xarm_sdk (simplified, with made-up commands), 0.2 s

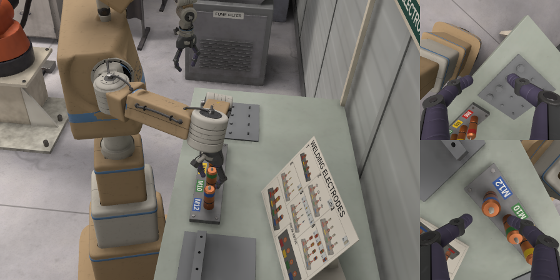R 301 -292 154, 0 0 -100, -55 83 0, 50, tips 0 -34 145, 0 33 146. L 309 299 221, 0 0 -100, 89 45 0, 49, tips 0 33 146, 0 -33 147. Base. Camera 69 -1307 1245, 16 73 -66, 98 -18 4
right.set_servo_cartesian([300.9, -291.5, 154.0, -180.0, 0.1, -146.4])
right.set_gripper_position(339)
right.move_thumb(0.0, -33.9, 145.5)
right.move_index(0.0, 33.0, 146.1)
left.set_servo_cartesian([309.1, 298.6, 221.2, 179.9, 0.1, 117.0])
left.set_gripper_position(334)
left.move_thumb(0.0, 33.2, 146.2)
left.move_index(0.0, -32.9, 146.9)
base.move(0.0, 0.0, 0.0)

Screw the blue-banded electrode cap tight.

right.set_servo_cartesian([305.1, -296.0, 191.8, -180.0, 0.1, -146.4])
right.set_gripper_position(345)
right.move_thumb(0.0, -34.0, 145.5)
right.move_index(0.0, 33.3, 146.1)
left.set_servo_cartesian([309.5, 298.2, 221.3, 179.9, 0.1, 116.9])
left.move_thumb(0.0, 33.3, 146.1)
left.move_index(0.0, -33.0, 146.9)
base.move(0.0, 0.1, 0.0)
